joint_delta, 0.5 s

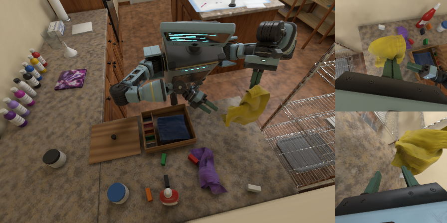R joints 130 42 -87 129 55 -44 -25, 492 -2 1071, 54 71 -44, 41 23 88, 57. L joints 149 32 -69 89 95 -97 37, 539 126 1260, 51 -24 -82, -43 -90 0, 2. Torso joints 363. Base. Camera 932 -287 1763, -57 7 -82, 19 98 -5

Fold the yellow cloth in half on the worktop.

R494481481490443516441500 L508493503483502492493498
